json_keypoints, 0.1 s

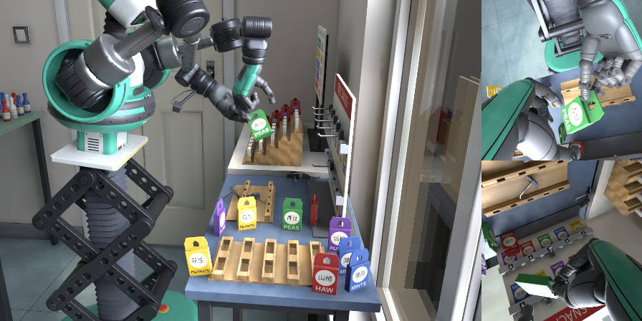R 411 17 275, 82 -54 -18, 29 67 -68, 0, tips 15 41 125, 16 54 125, 6 45 64, -10 43 57, -22 41 52. L 445 -31 314, 49 31 -82, 79 24 56, 43, tips 15 -7 124, 15 -86 125, 6 -44 74, -10 -40 66, -22 -39 59. Base. Camera 528 -1213 583, -11 94 -33, 99 11 0
{"right": {"points": [312.3, 82.0, 297.0, 408.3, 10.7, 281.9, 414.0, 24.2, 268.3], "thumb": [15.1, 40.6, 124.5], "index": [16.3, 53.5, 125.5], "middle": [6.5, 44.8, 64.0], "ring": [-9.7, 42.7, 57.2], "little": [-21.8, 41.4, 52.3]}, "left": {"points": [386.2, -67.5, 411.8, 469.4, -23.4, 331.1, 419.6, -38.2, 296.0], "thumb": [14.9, -7.1, 123.9], "index": [15.2, -85.8, 125.3], "middle": [6.5, -43.7, 74.0], "ring": [-10.2, -39.9, 65.9], "little": [-21.6, -39.1, 59.2]}, "base": [0.0, 0.0, 0.000]}

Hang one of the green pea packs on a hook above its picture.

{"right": {"points": [311.8, 82.8, 296.7, 407.7, 11.4, 282.2, 413.6, 24.8, 268.5], "thumb": [16.0, 48.7, 121.6], "index": [17.3, 45.5, 122.7], "middle": [6.5, 44.9, 63.9], "ring": [-9.8, 42.9, 57.0], "little": [-21.2, 40.6, 52.1]}, "left": {"points": [381.6, -65.3, 393.4, 463.8, -20.2, 312.2, 412.3, -30.8, 278.3], "thumb": [15.1, -7.7, 123.9], "index": [15.3, -85.8, 125.1], "middle": [6.5, -43.6, 73.6], "ring": [-10.2, -39.9, 66.1], "little": [-21.4, -39.1, 59.2]}, "base": [0.1, 0.1, 0.000]}
